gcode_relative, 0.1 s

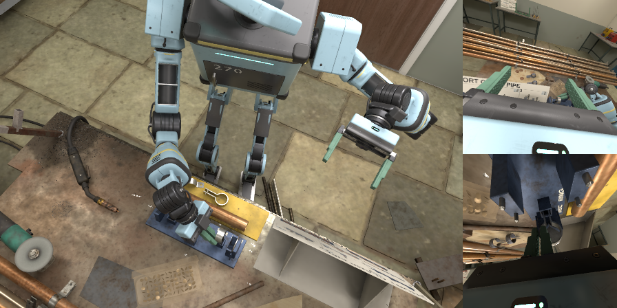R 602 18 89, 18 65 -74, -96 27 1, 5. L 494 302 449, 89 -35 -29, -35 -93 3, 110. Base. Camera 949 58 1148, -53 -4 -85, -19 98 8

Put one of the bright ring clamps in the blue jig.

T1 G91 G1 X0.1 Y0.2 Z-2.3 A0.0 B0.0 C0.0 S0.0
